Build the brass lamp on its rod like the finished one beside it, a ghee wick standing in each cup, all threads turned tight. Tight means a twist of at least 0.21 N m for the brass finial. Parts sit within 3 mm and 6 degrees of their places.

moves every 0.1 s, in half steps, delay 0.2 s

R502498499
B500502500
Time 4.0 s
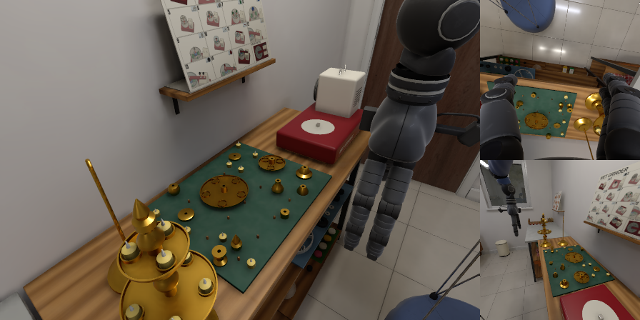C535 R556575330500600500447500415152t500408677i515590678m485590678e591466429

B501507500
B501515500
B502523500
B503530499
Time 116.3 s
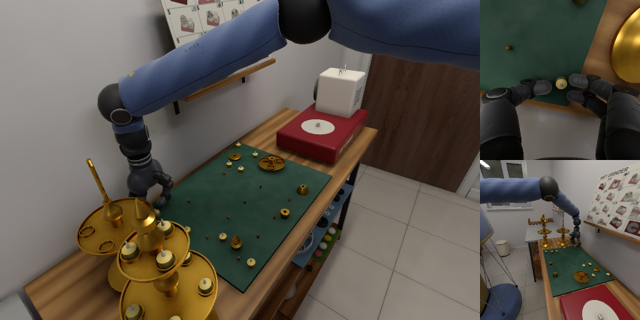C535 R434642393500600500455500411026t500475659i515524660m485523660e535511392

hold
hold
Rt500505500i500495500m500496501
Rt500506500
Ri500495500m500495500
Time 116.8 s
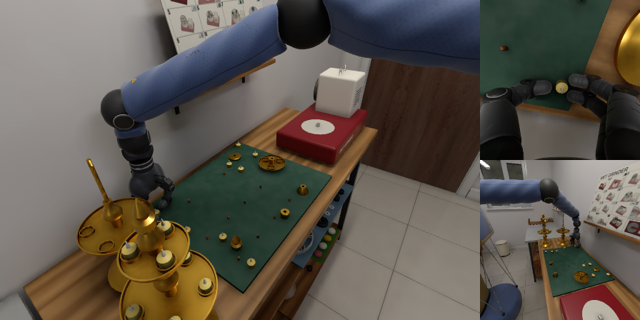C535 R434644392500600500455500411026t500475659i515524660m485523660e535513392

Rt500503500i500495500m500494500
Rt500503500i500495500m500494500
Rt500503500i500495500m500495500
Rt500504500i500494500m500494500
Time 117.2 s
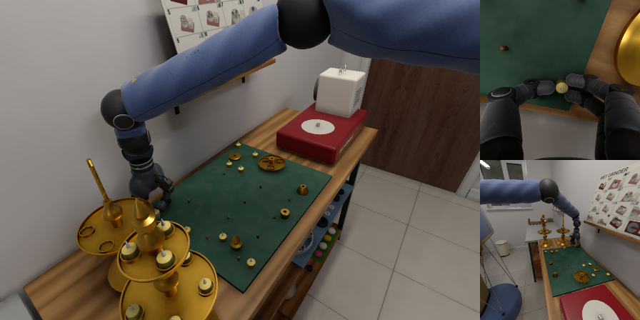C535 R434644392500600500455500411014t500481659i515517660m485517660e535513392

Rt500500499i500499499m500499499
Rt500501498i500498498m500498498
Rt500502498
Rt500504498i500497499m500497499
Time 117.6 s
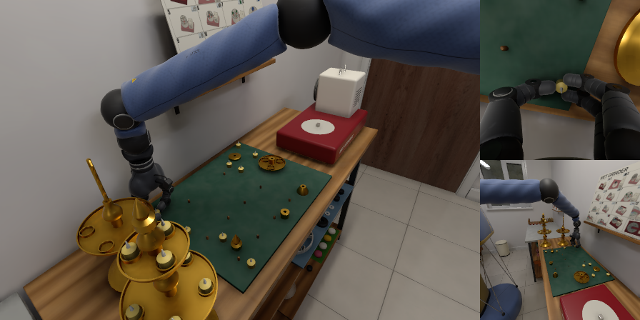C535 R434644392500600500455500411010t500482660i515514661m485514661e535513392

hold
hold
R502494497
R502490497
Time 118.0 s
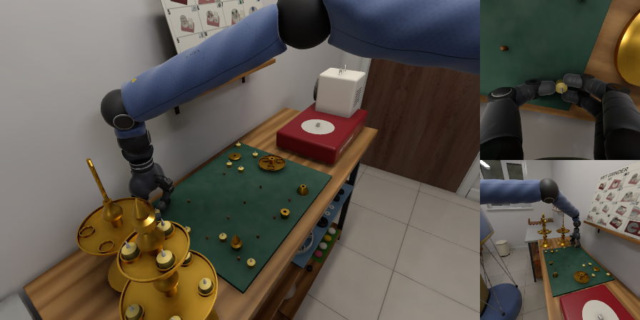C535 R434644392500600500455500411009t500482658i515514660m485514660e535513392

R501486498
R501478498
R499458497
R501436496
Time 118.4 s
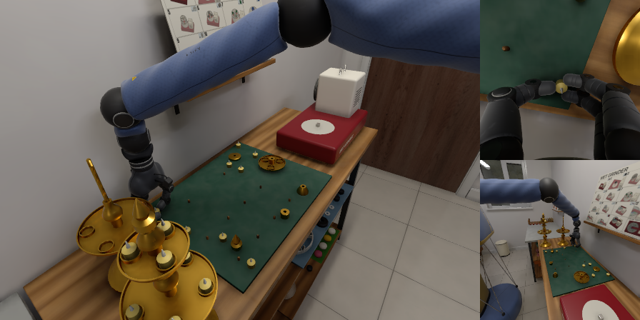C535 R435643393500600500455500411009t500482658i515514660m485513660e536512392

R501412496
R500398493
R496394485e496440485
R491398477e489444478
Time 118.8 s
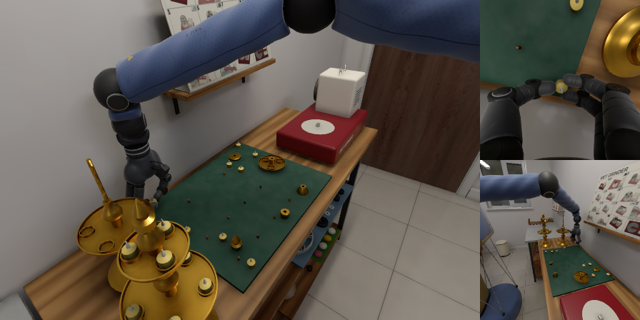C535 R434630392499600500454500411009t500483658i515514660m485513660e538505393

R482408456
R475424437
R468438423
R464450415e454470440
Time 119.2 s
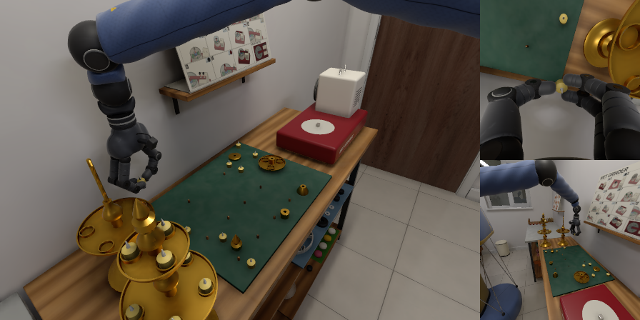C535 R432609387499600500455500411009t500482658i515514660m485513660e538492391

R468464415e455464435
R476472425e463478448
R492496448
R505516475500500500500
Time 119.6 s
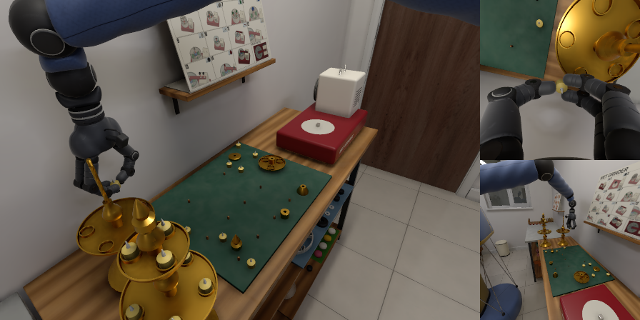C535 R425598370500600500454500411009t500483658i515514660m485513660e531483380

R508518488
R506508492
R504502491
hold
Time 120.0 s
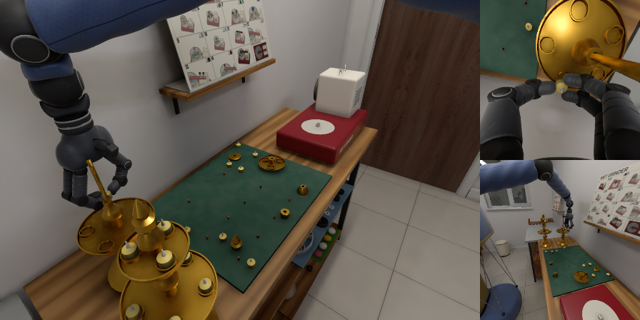C535 R424599363500600500454500411009t500483658i515514660m485513660e529484378

hold
hold
hold
hold
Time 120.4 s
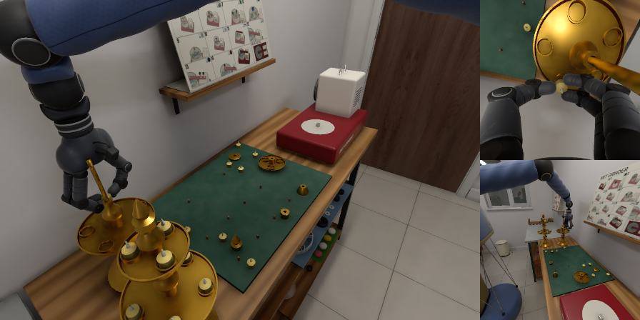C535 R424600362500600500455500411009t500483658i515514660m485513660e529484378

R499506497495500504500
R498514496491500506500
R499518497494500505500
R499516497498500503500t500502500i500497498
R501508496
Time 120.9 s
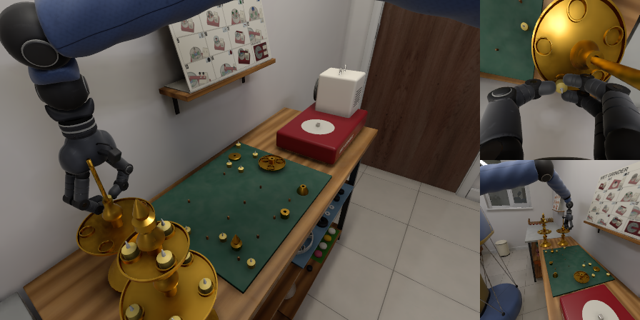C535 R424602362497600496455495411009t500483658i515514660m485513660e531487382

hold
hold
hold
Rt500502499i500498499m500498499
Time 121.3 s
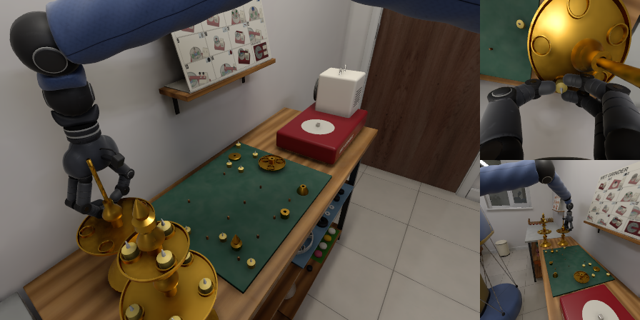C535 R424605362496600496455495411009t500482659i515514660m485513660e531488382

Rt500501500i500499500m500499500
Rt500499500i500501500m500501500
Rt500498500i500502500m500502500
Rt500496500i500504500m500504500
Rt500495500i500505500m500505500
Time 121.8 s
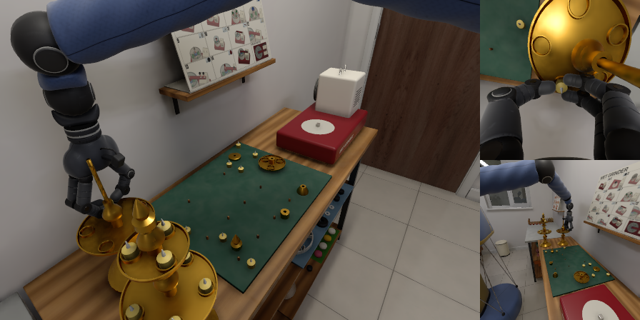C535 R424604362496600496455495411010t500481659i515515661m485514661e531488382

Rt500495500i500507500m500508500
Rt500498500i500505500m500505500
hold
hold
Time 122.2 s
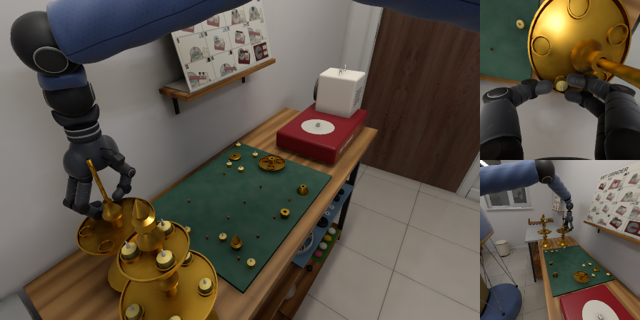C535 R424604362496600496455495411022t500476659i515521661m485520661e531488382

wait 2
R499478497t500499499i500501499m500502499
R500458500
R510452517t500499500i500501500
R526460532500496500500
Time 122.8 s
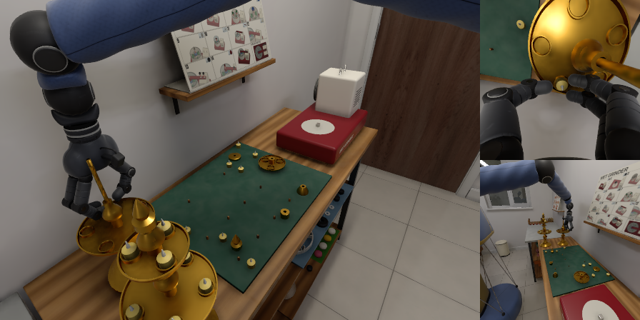C535 R424603362496600496455495411024t500476659i515523660m485522660e532487382

R552488545500494500500e542484538
R573514549500494500500
R582526551501494498500
R582530546501492498500
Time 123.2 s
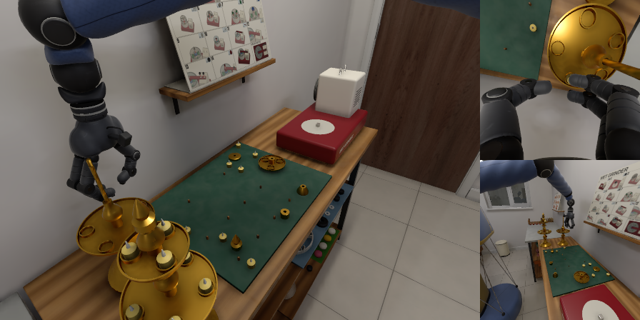C535 R432597370496600496457495410026t500475659i515524660m485524660e542481391

R583534535501488498500
R585536521501484498500
R582542505504476498500e544508535
R576550488504468498500e530508523
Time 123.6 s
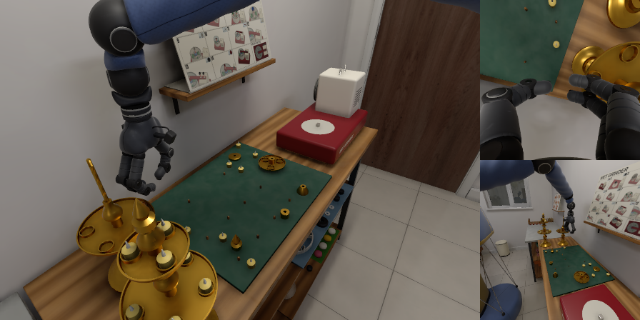C535 R450604380497600496465495407026t500475659i515524660m485524660e556483404

R551560474502466497500e505522511
R526570472502466497500e482532498
R496580471504466498500e459536482
R479580474504472498500
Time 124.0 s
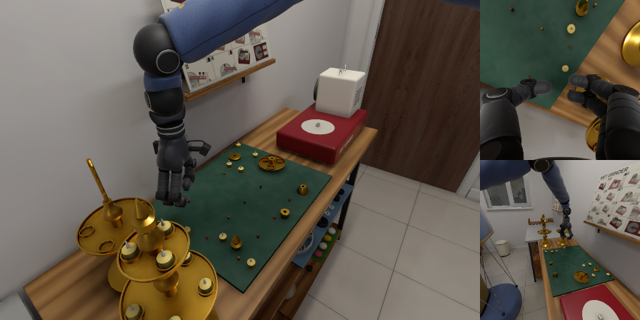C535 R463615378498600498484498401026t500475659i515524660m485524660e560485407

R482560480503484499500
R494538491502494501500
R501520498
R501508498
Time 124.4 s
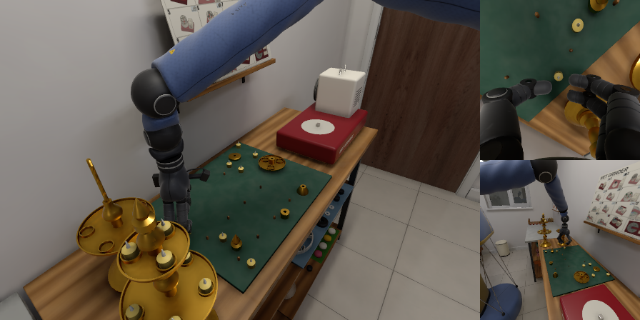C535 R461632373501600500504500400026t500475659i515524660m485524660e552492403

R499502497
hold
hold
R501498498
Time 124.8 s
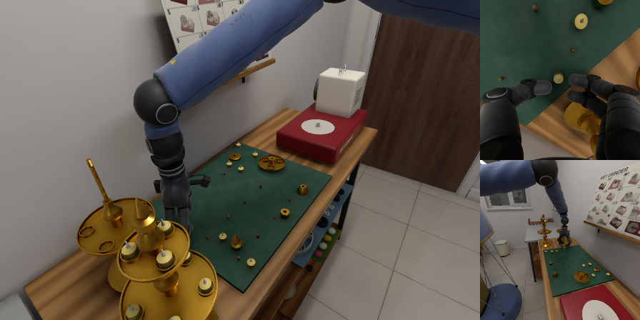C535 R461635373500600500505500400026t500475659i515524660m485524660e551495403

hold
hold
R502510501
R503524507
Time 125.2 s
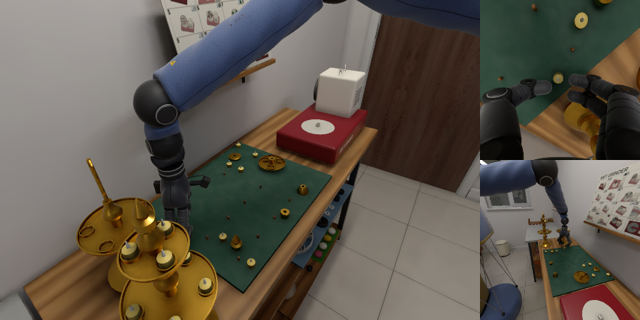C535 R461635373500600500505500400026t500475659i515524660m485524660e551495403

R503532507
R501530503
R498522499
R499514497
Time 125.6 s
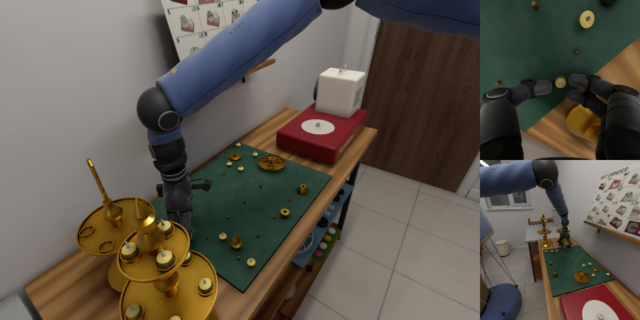C535 R461640374500600500505500400026t500475659i515524660m485524660e550498403

R502506497e495504497
Re497502498
hold
hold
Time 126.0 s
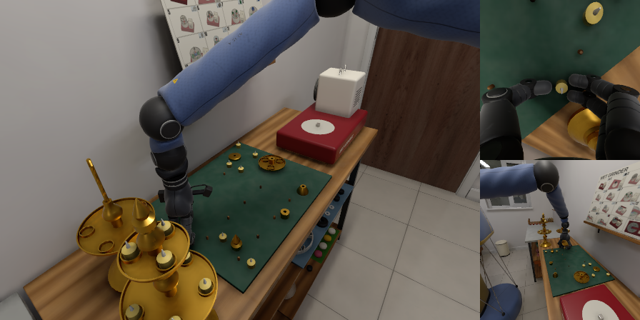C535 R461645375500600500505500400026t500475659i515524660m485524660e549501403

Rt500505500i500496500m500496500
Rt500506500i500495500m500495500
Ri500495500
Rt500503500i500495500m500495500
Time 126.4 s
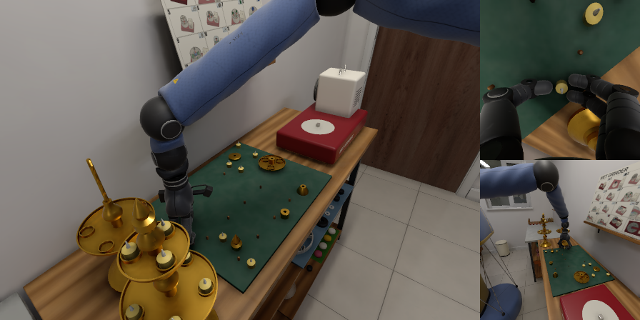C535 R461644375500600500505500400022t500477659i515522660m485522660e550501403

Rt500502500i500495500m500495500
Rt500503500i500495500
Rt500503500i500495500m500495500
Rt500499500i500495500m500501500
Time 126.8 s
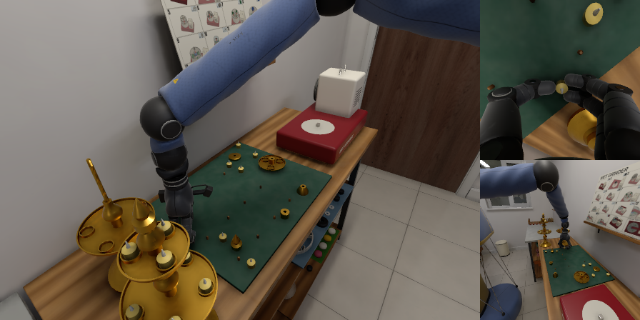C535 R461644375500600500505500400011t500482659i515515660m485516660e550501403

Rt500500499i500499499m500499499
Rt500503497i500499498m500498498
Rt500503498i500501499m500498499
Ri500499500m500498500
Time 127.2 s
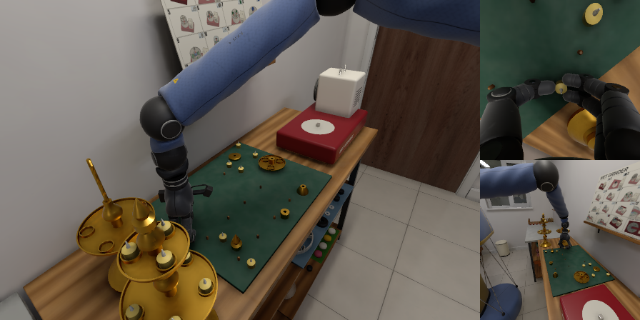C535 R461644375500600500505500400010t500482659i515513660m485516660e550501403

Ri500499500
R499494497m500497499
R499490497
R501486498i500498499
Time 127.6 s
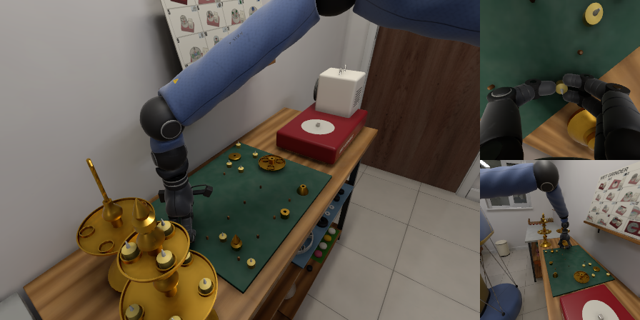C535 R461644375500600500505500400010t500482658i515514660m485516660e550501403

R502478497
R501458498
R500434500
R498412503e514450500
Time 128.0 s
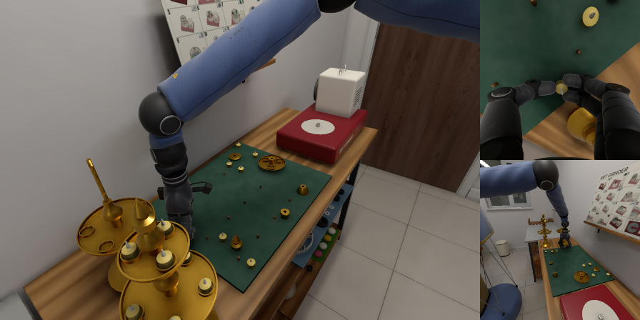C535 R461639375500600500505500400010t500482658i515513660m485515660e551498403

R497400508500498500500e517440497
R495394514500496500500t500503499e518440495
R492394516m500497498
R481396514501496498500
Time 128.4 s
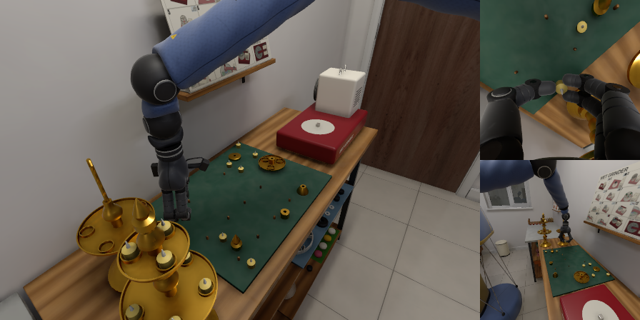C535 R461622376499600500506500400009t500482658i515513660m485515660e554488404

R467402509m500496498
R447414503498502499500e470464463
R429424498498506499500
R417440494501506498500
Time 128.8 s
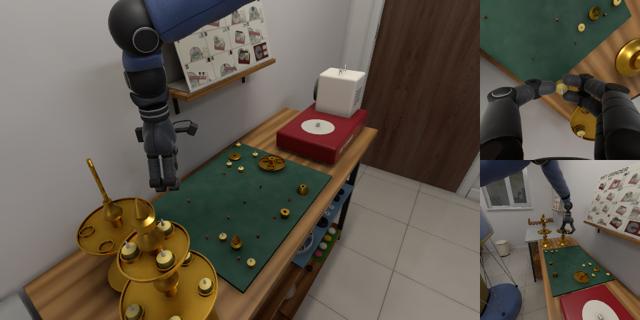C535 R453598380499600499507499400009t500483658i515513660m485515660e555474399

R407452488503506499500
R406462478502508501500
R409466467502506501500
R419474448502500501500
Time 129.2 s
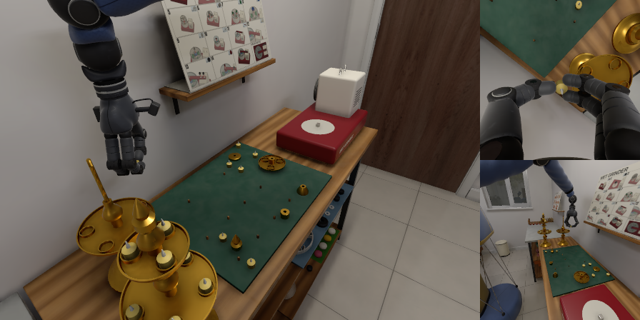C535 R436588378500600499503499400009t500483658i515513660m485515660e544472388

R432484430502494501500e433510421
R450496425502490501500e447510432
R465504428502484501500e458514448
R480512443502474501500e473510465
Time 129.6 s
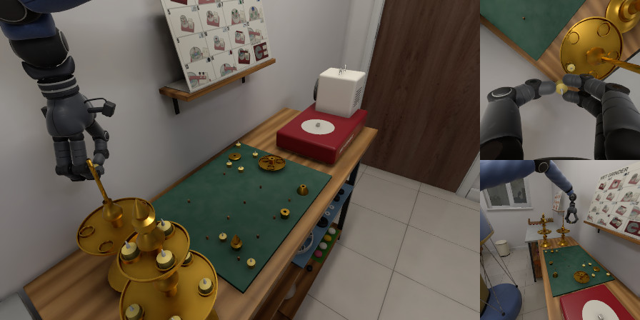C535 R419584366501600499504499400009t500483658i515513660m485515660e528473371

R491512460501468503500
R498512467499464502500
R500514468500464500500
R499514466500464500500
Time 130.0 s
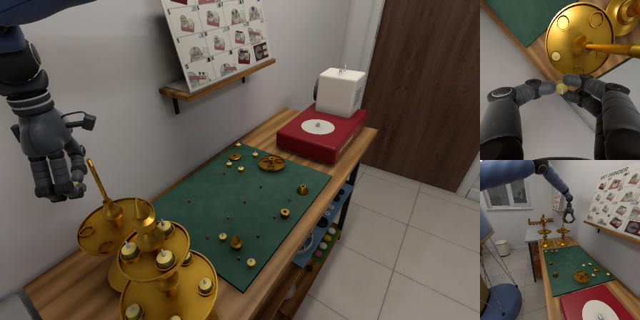C535 R414587356500600500524500403009t500483658i515513660m485515660e523473363

R502516465500464500500
R504516466502464501500
R504518469502466501500
R505518475499470502500
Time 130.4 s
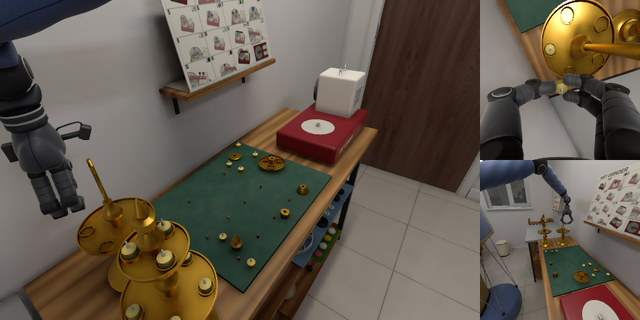C535 R414591348500600500553500415009t500483658i515513660m485515660e521472360

R509520480500474500500
R514522490500484500500
R517524497
R513518502t500502500i500498499
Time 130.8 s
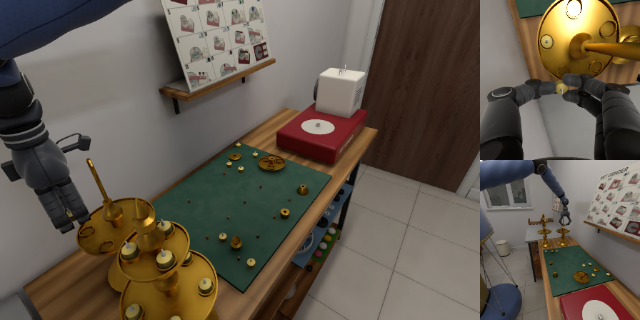C535 R416596344500600500568500427009t500483658i515513660m485515660e521472360

R507508500
R505502496
hold
hold
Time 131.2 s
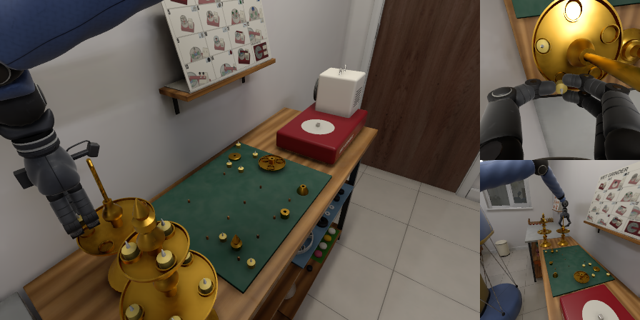C535 R418599345500600500568500427009t500482659i515513660m485515660e522474362

hold
R503510499494500501500
R504522501490500500500e500524514
R503524502e496528509
R501516498497500501500e493522503
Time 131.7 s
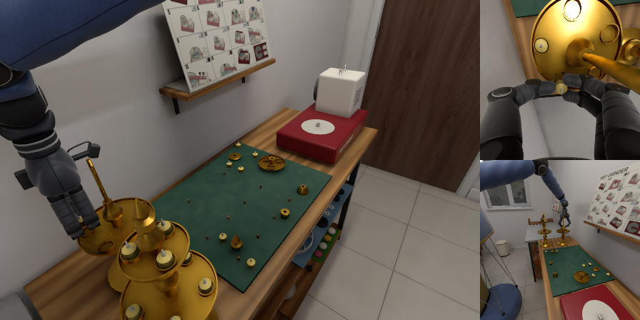C535 R418601345500600497568498427009t500482659i515513660m485515660e522475364

R502510497
hold
hold
hold
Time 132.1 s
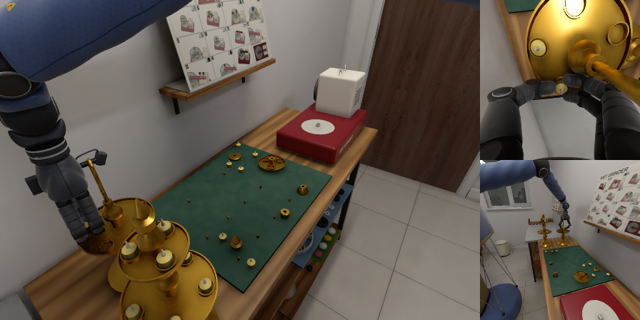C535 R418605345500600495568496427009t500482659i515513660m485515660e522477365

Ri500499499m500497498
Rt500501500i500499500m500499500
Rt500499500i500501500m500501500
Rt500498500i500502500m500502500
Rt500496500i500504500m500504500
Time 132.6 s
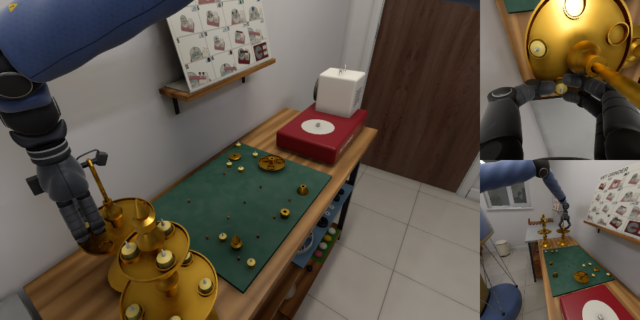C535 R419605345500600495568497427010t500482659i515513660m485516660e522477365

Rt500495500i500505500m500505500
Ri500507500m500505500
Rm500503500
hold
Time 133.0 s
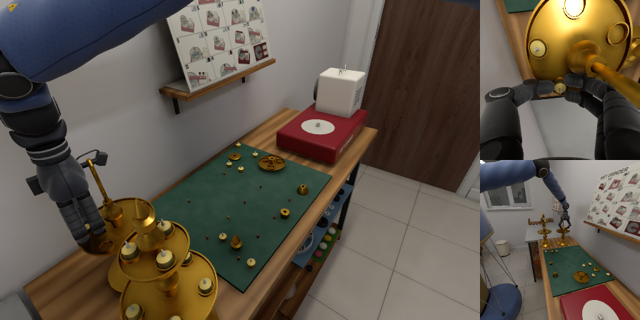C535 R419605345500600495568497427017t500478659i515516660m485519660e522477365

hold
hold
hold
R498474496t500499500i500502500m500502500
R493452496501502498500
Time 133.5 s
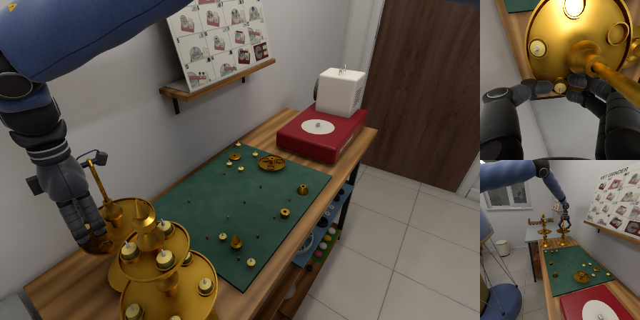C535 R419605345500600495568497427023t500476659i515522660m485522660e522477365

R486436503503514499500
R483432515503528499500
R485442536503546499500
R491458552504562498500
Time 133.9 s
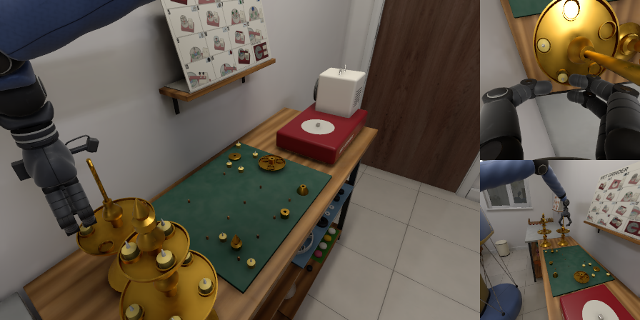C535 R416595346499600496563497422026t500475659i515523660m485524660e523473363

R497466558504568498500
R506470559504564498500e498510506
R524476572504544498500
R544482585503524499500
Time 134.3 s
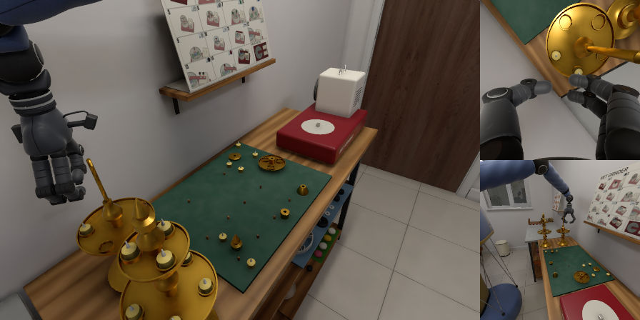C535 R415586358499600498521499402026t500475659i515523660m485524660e524473365

R568500585501516503500e560488572
R587514576498514506500e581488591
R592522553499518509500
R586526530498524513500
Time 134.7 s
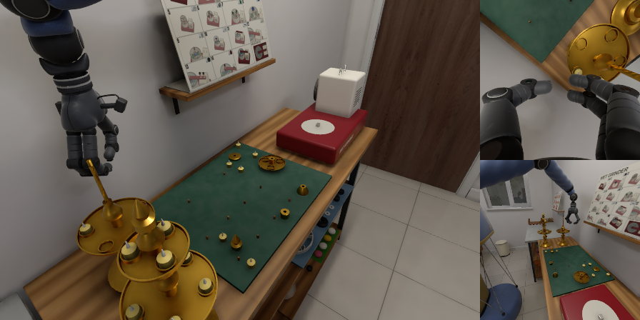C535 R426585376498600500501500400026t500475659i515523660m485524660e533471376

R583530517497528515500
R585532524496532517500
R588532531496534517500e610536587
R587534547496532517500e610538577
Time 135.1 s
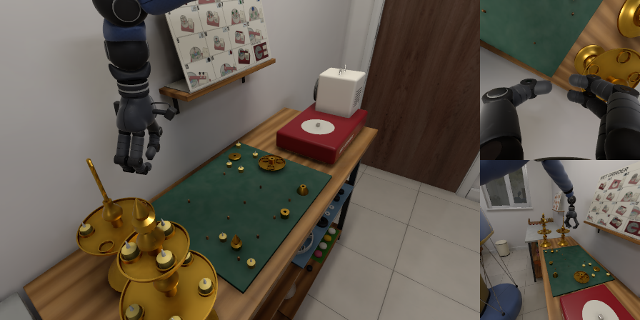C535 R445591383487599500482498402026t500475659i515524660m485524660e556472399

R582538568497530515500e610544570
R571540587500528514500e600546559
R555538600504524512500e585542546
R543536607505522511500e575540536
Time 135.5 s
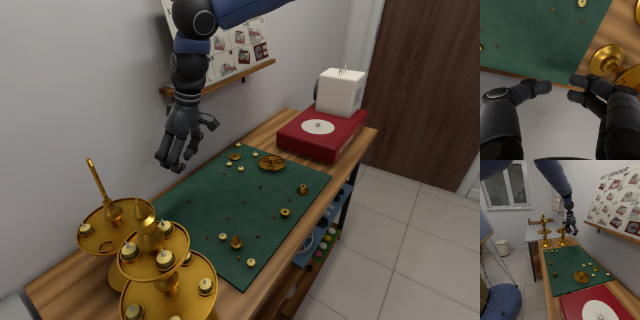C535 R463599397475597503459492409026t500475659i515524660m485524660e581480417

R538534611503520509500e571540531
R537530612502520511500e566540528
R537530612504520512500e559538523
R538532611507520512500e554540520
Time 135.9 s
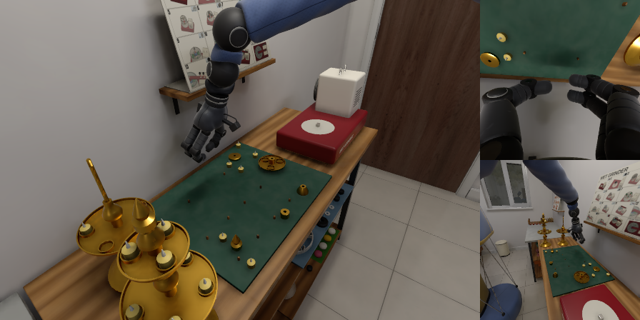C535 R472608421468594510446490417026t500475659i515524660m485524660e599488425

R537532612507522512500e551542518
R536530611505522511500e548542515
R536532611505520511500e544542513
R536530611505520513500e541538511
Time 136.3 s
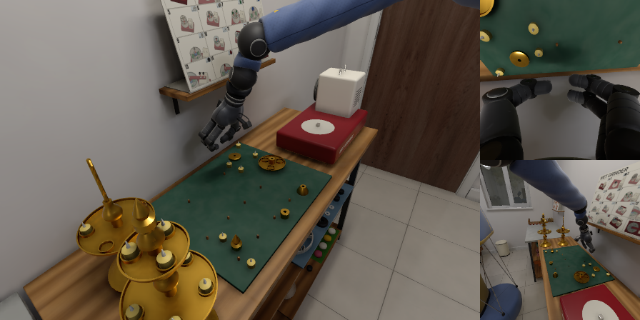C535 R482617450463591519432487428026t500475659i515524660m485524660e615498430

R538532611505522513500e535538509
R537530610507522512500e529540507
R535530608505520511500e520540506
R527532581504516508500e517542504
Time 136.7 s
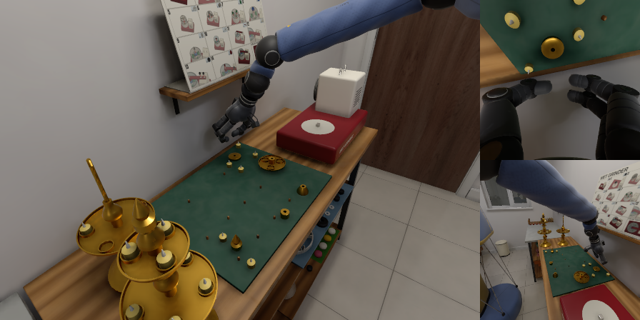C535 R489624475459587528423483439026t500475659i515524660m485524660e623505432

R514534541504508505500e505544503
R504526512e494528501
R501514503
R499504497502502501500
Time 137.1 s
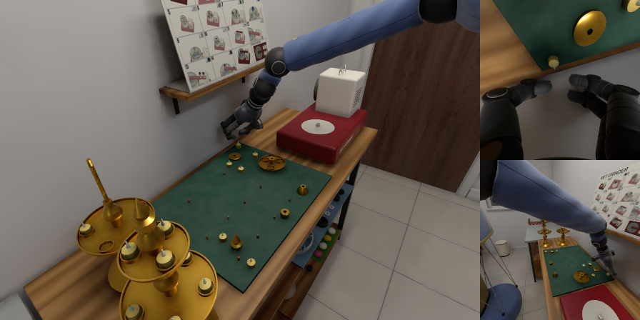C535 R493632487458585532419481444026t500475659i515524660m485524660e625511433

R499500497
hold
hold
R502498497
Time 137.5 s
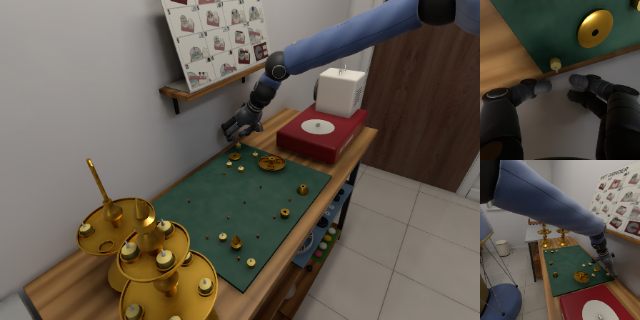C535 R493633488458584533419481445026t500475659i515524660m485524660e625512433

R505510496500498500500
R507524497
R504530498
R501530498
R502524497
